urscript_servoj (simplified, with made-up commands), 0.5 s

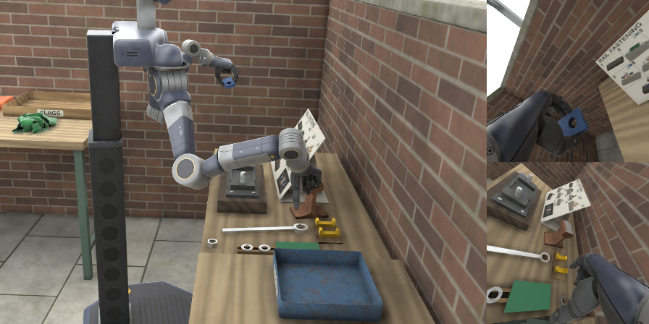R joints 74 48 -43 74 70 -95 -76, 453 -466 192, 12 -6 -99, 63 78 3, 65, tips 15 -8 124, 15 101 125, 6 44 75, -10 40 66, -22 39 59. L joints 78 38 -31 121 45 -91 -19, 423 439 353, 34 23 -91, -94 4 -34, 38, tips 14 -19 124, 23 -72 126, 5 -73 126, -10 -43 56, -22 -42 51. Torso joints 647. Base. Camera -83 -1739 820, 25 90 -36, 97 -25 5
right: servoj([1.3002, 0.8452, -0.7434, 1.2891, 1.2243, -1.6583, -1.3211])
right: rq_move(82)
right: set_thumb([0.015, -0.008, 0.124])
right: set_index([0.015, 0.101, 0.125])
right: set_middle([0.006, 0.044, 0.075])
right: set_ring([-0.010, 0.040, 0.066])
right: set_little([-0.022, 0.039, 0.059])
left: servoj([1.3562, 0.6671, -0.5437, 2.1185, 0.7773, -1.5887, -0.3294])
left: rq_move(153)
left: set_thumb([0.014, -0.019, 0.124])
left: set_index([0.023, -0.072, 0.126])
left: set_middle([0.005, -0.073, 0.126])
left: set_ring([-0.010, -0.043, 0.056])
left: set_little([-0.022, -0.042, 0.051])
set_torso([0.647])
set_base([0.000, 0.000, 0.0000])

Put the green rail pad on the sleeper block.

right: servoj([1.1197, 0.9138, -0.8006, 0.7767, 1.2529, -1.6647, -1.8222])
right: set_little([-0.021, 0.039, 0.060])
left: servoj([1.3565, 0.6696, -0.5426, 2.1205, 0.7787, -1.5913, -0.3276])
left: rq_move(193)
left: set_thumb([0.019, -0.060, 0.109])
left: set_index([0.021, -0.050, 0.119])
left: set_middle([0.005, -0.052, 0.118])
left: set_little([-0.021, -0.041, 0.052])
